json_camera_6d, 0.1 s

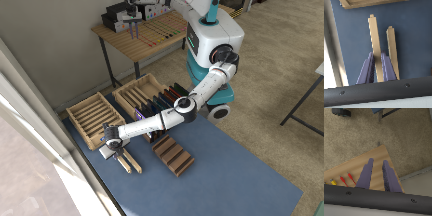R -202 -530 1373, 1 65 76, -99 13 -9, 25. L -225 241 937, -13 52 85, 74 -52 43, 17. Base. Camera 1693, -1 -64 -77
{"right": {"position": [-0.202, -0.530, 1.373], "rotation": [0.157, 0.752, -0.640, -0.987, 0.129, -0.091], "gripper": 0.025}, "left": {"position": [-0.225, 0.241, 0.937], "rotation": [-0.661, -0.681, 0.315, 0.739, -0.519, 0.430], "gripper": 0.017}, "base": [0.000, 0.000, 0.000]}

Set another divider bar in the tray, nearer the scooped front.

{"right": {"position": [-0.202, -0.530, 1.373], "rotation": [0.158, 0.752, -0.640, -0.987, 0.129, -0.092], "gripper": 0.025}, "left": {"position": [-0.220, 0.198, 0.915], "rotation": [-0.661, -0.681, 0.315, 0.739, -0.519, 0.428], "gripper": 0.000}, "base": [0.000, 0.000, 0.000]}
